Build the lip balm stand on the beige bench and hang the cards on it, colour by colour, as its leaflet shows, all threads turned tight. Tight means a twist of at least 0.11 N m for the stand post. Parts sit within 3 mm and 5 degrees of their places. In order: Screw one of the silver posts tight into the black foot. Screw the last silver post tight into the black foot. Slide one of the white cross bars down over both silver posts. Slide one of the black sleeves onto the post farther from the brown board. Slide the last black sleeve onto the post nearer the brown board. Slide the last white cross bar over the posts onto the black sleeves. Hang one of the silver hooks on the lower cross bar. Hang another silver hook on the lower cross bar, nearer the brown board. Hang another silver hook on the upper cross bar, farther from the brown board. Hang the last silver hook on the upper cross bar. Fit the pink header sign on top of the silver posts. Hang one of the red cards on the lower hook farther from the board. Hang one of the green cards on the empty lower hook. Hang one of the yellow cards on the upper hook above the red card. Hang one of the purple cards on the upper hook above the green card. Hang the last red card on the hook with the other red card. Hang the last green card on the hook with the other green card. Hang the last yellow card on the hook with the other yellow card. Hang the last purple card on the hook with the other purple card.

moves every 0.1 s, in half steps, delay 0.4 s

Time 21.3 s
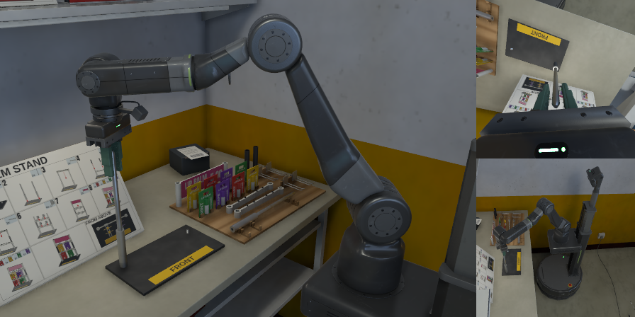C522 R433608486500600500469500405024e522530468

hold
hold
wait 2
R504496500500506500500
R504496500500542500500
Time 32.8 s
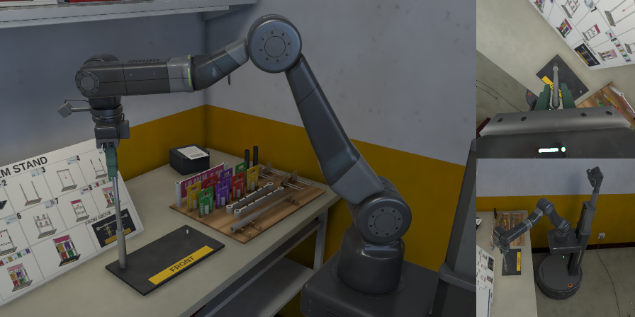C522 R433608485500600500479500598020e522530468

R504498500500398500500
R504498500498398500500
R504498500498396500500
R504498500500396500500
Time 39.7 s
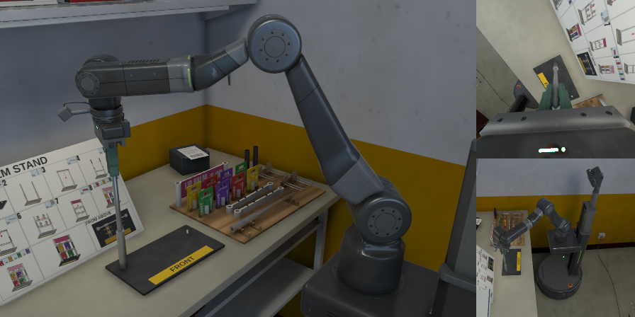C522 R433609486500600500464500593012e522530468

R504498500500500500510
R504498500500500500508
hold
hold
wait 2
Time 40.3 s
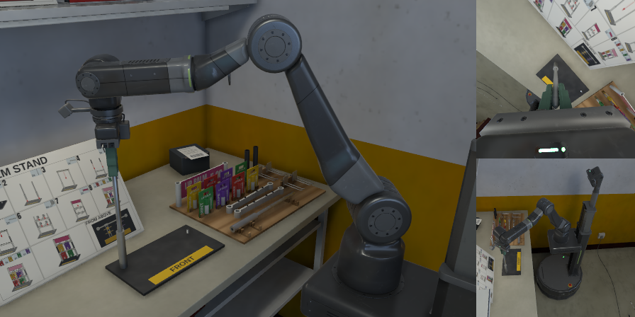C522 R433609486500600500482500598012e522530468

R502498502500492500500
R502498502500456500500
R504498500500418502500
R504496500500400502500
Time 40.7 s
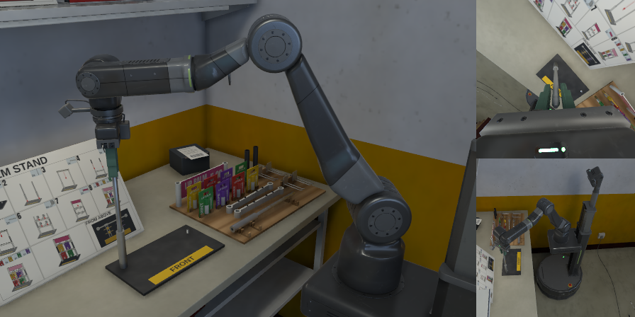C522 R433609485500600500482500598020e522530468

R504496500500398500500
R502498500500398500500
R502500500500396500500
R504498500500396500500
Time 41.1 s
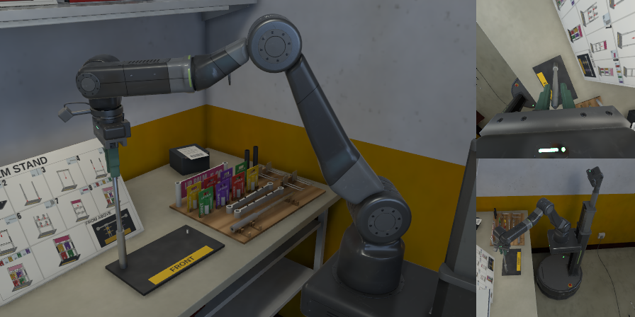C522 R433609486500600500443500582020e522530468

R504498500500398500500
R504498500500398500500
R504498500500398500500
R504496500500398500500
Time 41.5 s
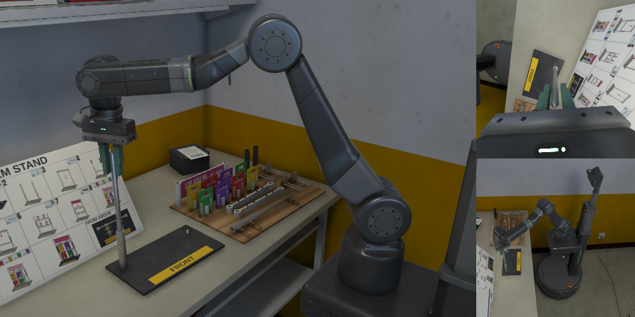C522 R433609486500600500401500517020e522530468

R504496500500398500500
R502498500500396500500
R502498502500396500500
R504498502500398500500
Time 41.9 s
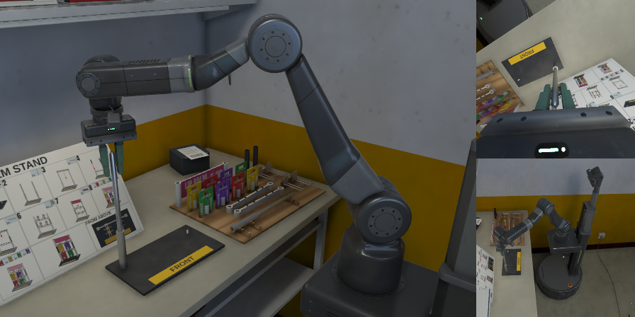C522 R433609485500600500418500443020e522530468

R504498500500398500500
R504498500500398500500
R504498500500398500500
R504498500500398500500
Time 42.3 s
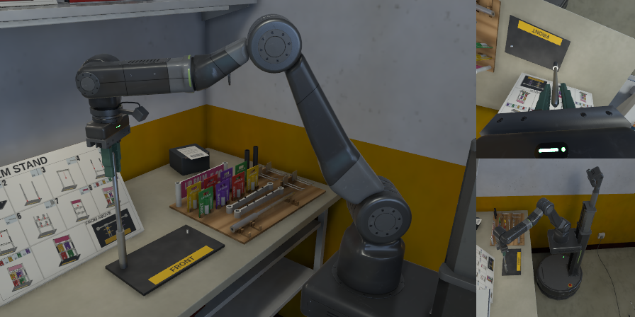C522 R433609486500600500483500401020e522530468

R504498500500396500500
R502498500500396500500
R502498500500398500500
R504498500500398502500
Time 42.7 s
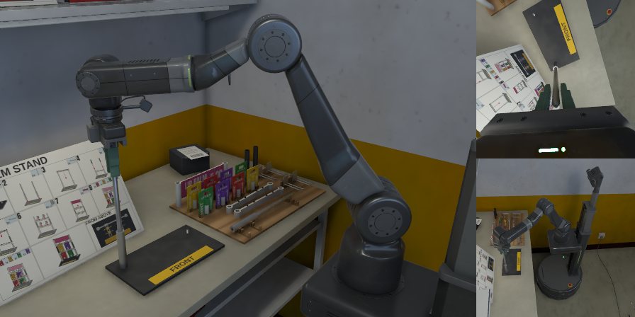C522 R433609486500600500558500418020e522530468

R504496500500398502500
R504496500500398500500
R502498500500398500500
R504500502500396500500
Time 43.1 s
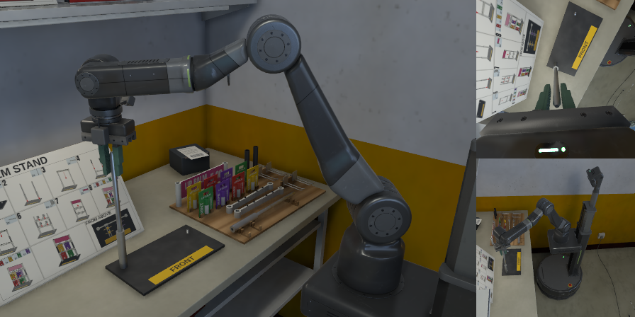C522 R433609486500600500599500483020e522530468

R504498502500396500500
R504498500500398500500
R504498500500406500500
R504498500500442502500
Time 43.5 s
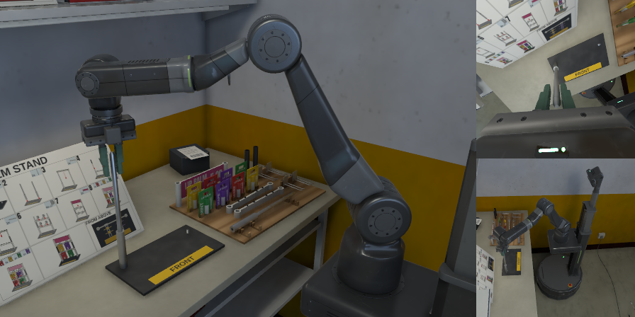C522 R433609485500600500582500558020e522530468

R502498500500480502500
hold
R502498500500500500480
hold
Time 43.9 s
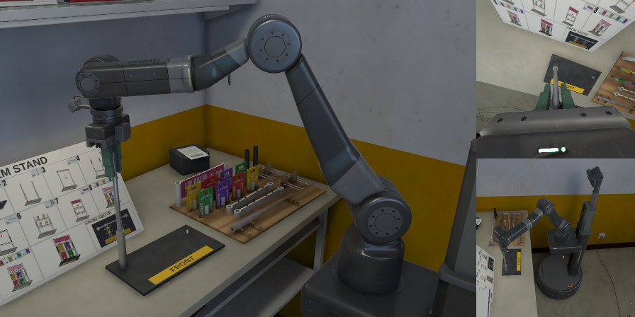C522 R433609486500600500523500597020e522530468

hold
hold
hold
hold
R504498500500502500500
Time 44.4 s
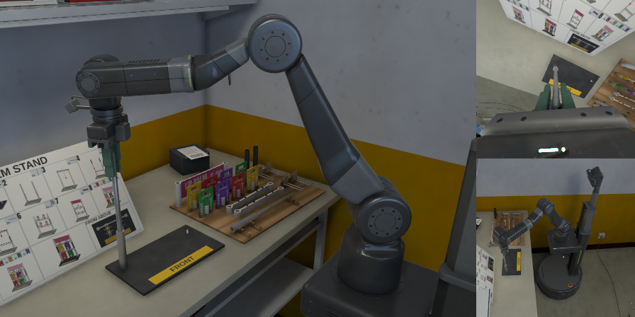C522 R433609486500600500520500598020e522530468

R504500500500516500500
R504500500500534500500
R504500500500566500500
R502500500500594500500
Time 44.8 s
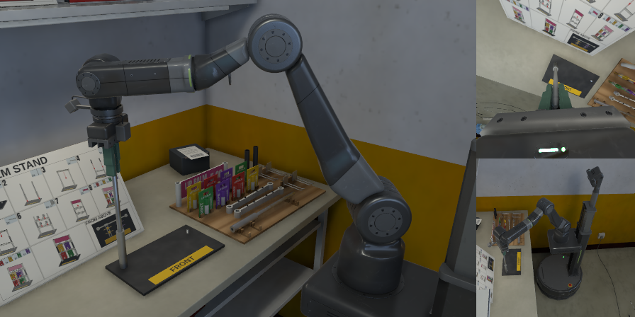C522 R433608486500600500520500598011e522530468

R502500500500604500500
R504500500500606500500
R502500500500608500500
R502500500500608500500
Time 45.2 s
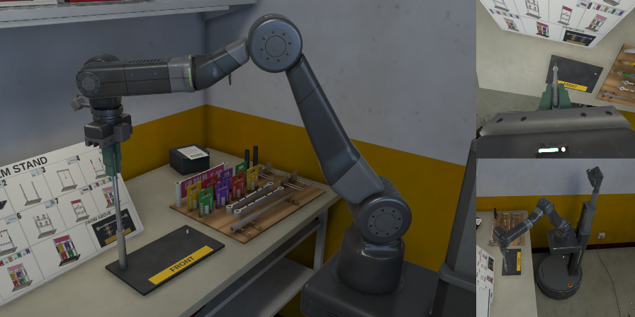C522 R433609486500600500546500589011e522530468

R502500498500608500500
R502500498500608500500
R502500500500608500500
R502500500500608500500
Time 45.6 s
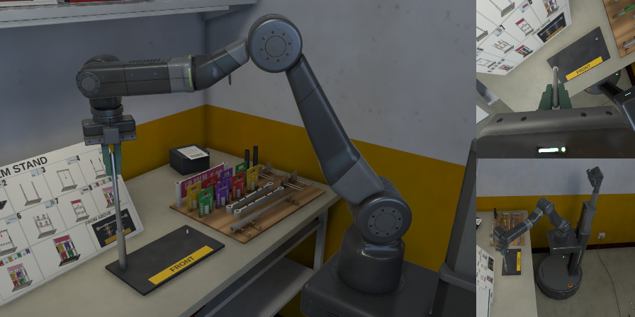C522 R433609486500600500596500527011e522530468

R502500500500606500500
R500500500500606500500
R500500500500608500500
R500500500500608500500
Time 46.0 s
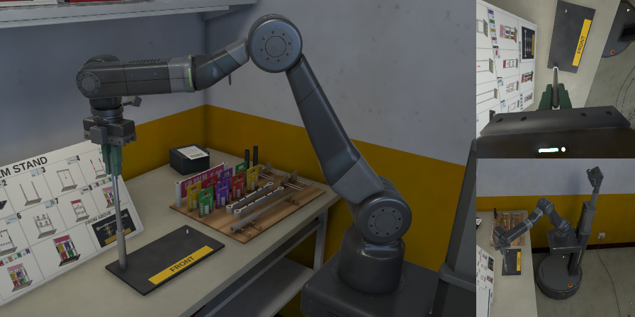C522 R433609486500600500585500448011e522530468

R500500500500608500500
R500500500500608500500
R500500500500608500500
R500500500500606500500
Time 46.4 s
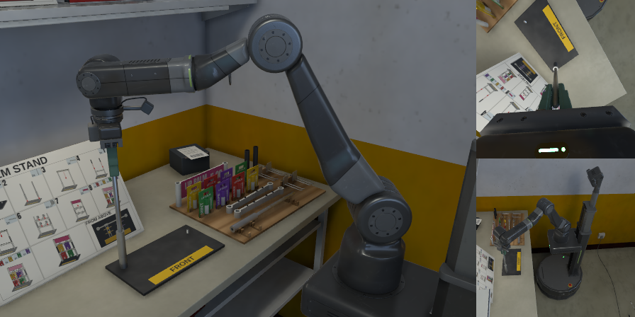C522 R434609486500600500520500402011e522530468

R500500502500606500500
R502500502500608500500
R502498502500608500500
R502498502500608500500
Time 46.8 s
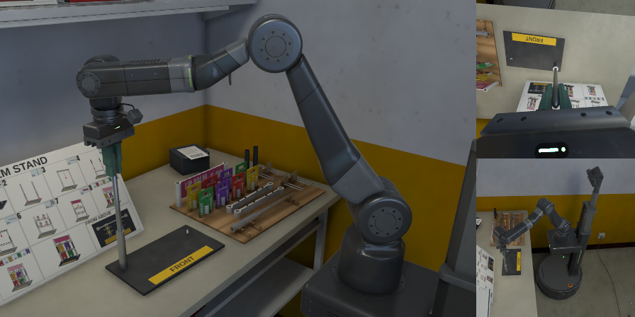C522 R433609485500600500442500419011e522530468

R502498502500608500500
R502498502500608500500
R502498502500608500500
R502498502500608500500
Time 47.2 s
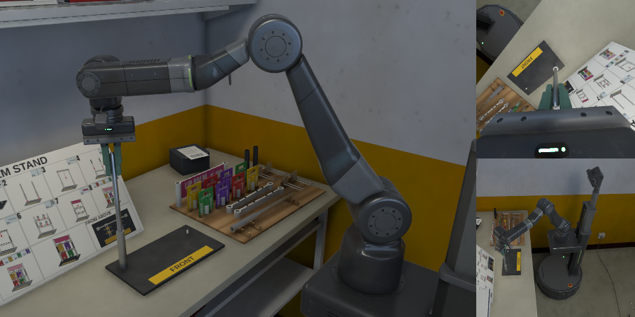C522 R433609485500600500401500487011e522530468

R502498500500606500500
R504498500500600500500
R504498500500562500500
hold
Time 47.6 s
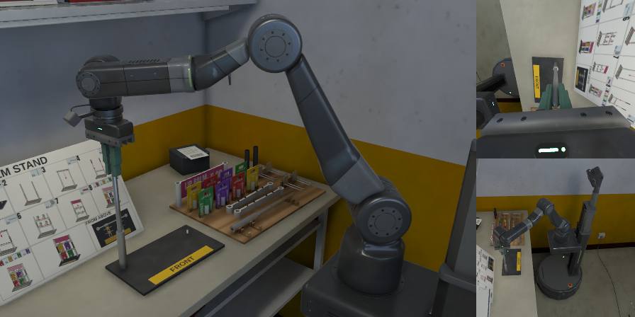C522 R433609485500600500423500564011e522530468

R504498500500502500500
hold
R504498500500500500510
R504498500500500500508
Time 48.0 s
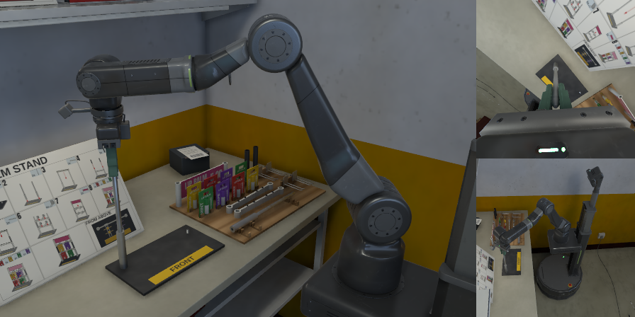C522 R433609486500600500480500598011e522530468

hold
hold
R502498502500494500500
R502498502500458500500
R504498500500418500500
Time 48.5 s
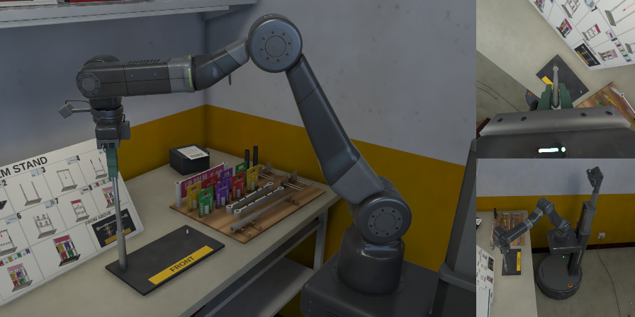C522 R433609485500600500481500598021e522530468

R504498500500400500500
R504496500500398500500
R502498500500398500500
R504498500500398500500
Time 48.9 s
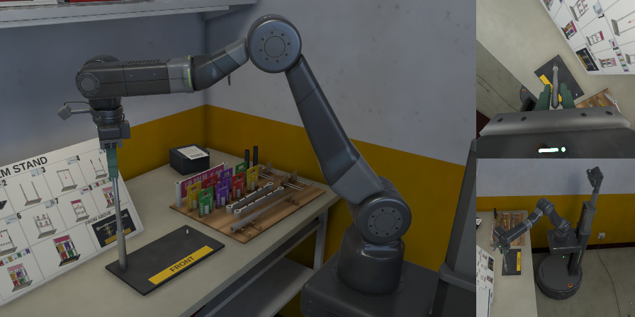C522 R433609486500600500459500591019e522530468

R504498500500398500500
R504498500500396500500
R502498500500396500500
R502498500498398500500
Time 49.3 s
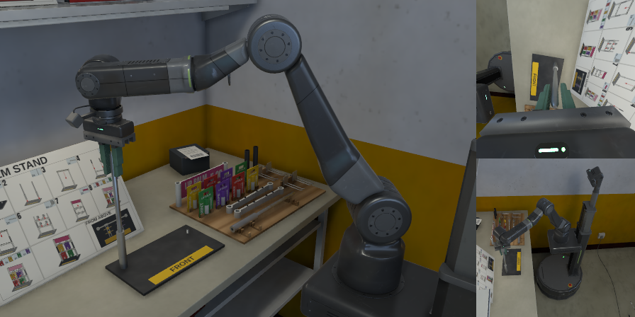C522 R433609486500600500407500536019e522530468

R504498500498398500500
R504498502500398500500
R504496500500398500500
R504498500500398500500
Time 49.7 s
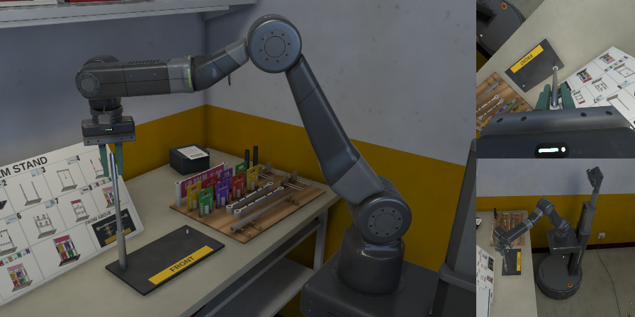C522 R433609485500600500409500459019e522530468

R504498500500398502500
R504498500500398502500
R504498500500398500500
R502498500500398500500
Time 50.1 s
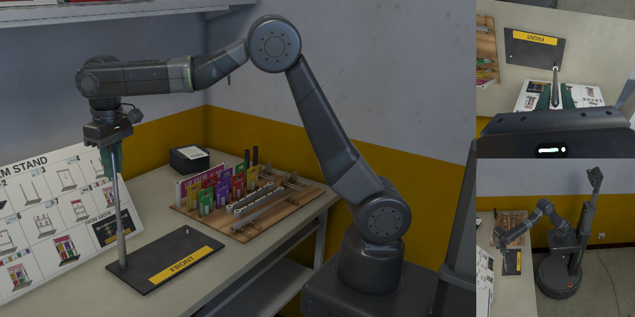C522 R433609485500600500464500407019e522530468

R502498500500398500500
R504498502500398500500
R504498502500398500500
R502498500500398502500
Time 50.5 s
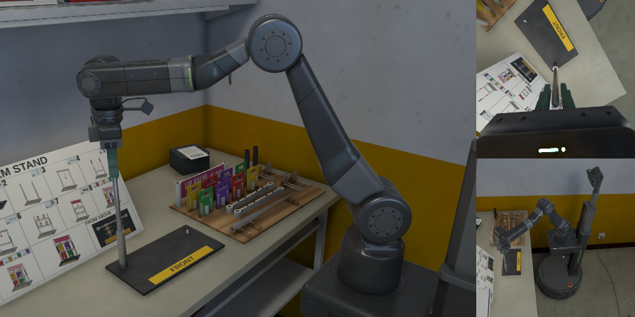C522 R433609485500600500540500408019e522530468

R504498500500396502500
R504496500500396500500
R502498500500398500500
R502500500500398500500
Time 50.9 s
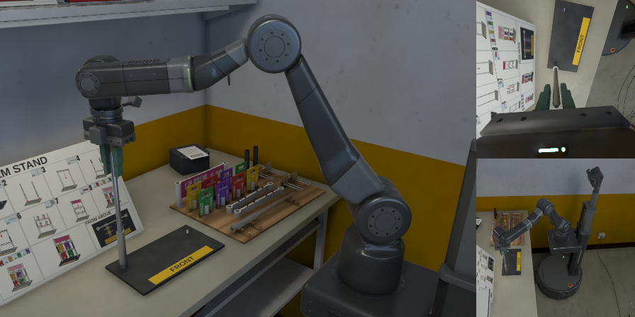C522 R433609486500600500593500463019e522530468

R504498500500398502500
R504496500500398502500
R504496500500398500500
R502498500500404500500
